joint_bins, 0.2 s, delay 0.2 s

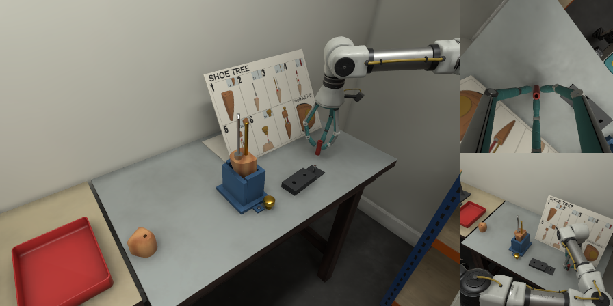R joints 85 76 -88 114 84 -83 -64, 512 -430 45, 0 0 -100, -21 98 0, 23, tips 0 -19 199, 15 8 200, -15 9 200. Torso joints 277. Base. Camera 112 298 577, 61 -52 -59, -65 -76 -1

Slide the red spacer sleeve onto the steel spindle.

128 128 128 128 128 128 128 16 128 129 128 126 127 127 130 127 127 128 128 128 128
